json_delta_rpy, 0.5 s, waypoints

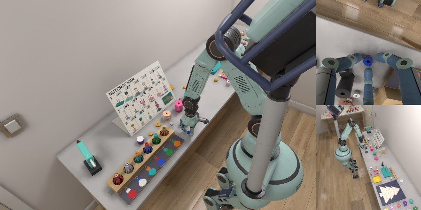R 315 35 22, 0 0 -100, 21 98 0, 30, tips 0 -23 147, 20 12 147, -20 11 147. Base. Camera -56 686 970, 49 -53 -70, -77 -63 -6

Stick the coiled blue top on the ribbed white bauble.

{"arm": {"position": {"x": -0.1, "y": 0.0, "z": -5.8}, "rotation": {"roll": 0.0, "pitch": -0.1, "yaw": 0.0}, "grip": 0.15, "thumb": {"thumb_x": 0.0, "thumb_y": 5.0, "thumb_z": 0.0}, "index": {"index_x": -4.0, "index_y": -2.0, "index_z": 0.0}, "middle": {"middle_x": 5.0, "middle_y": -3.0, "middle_z": 0.0}}}
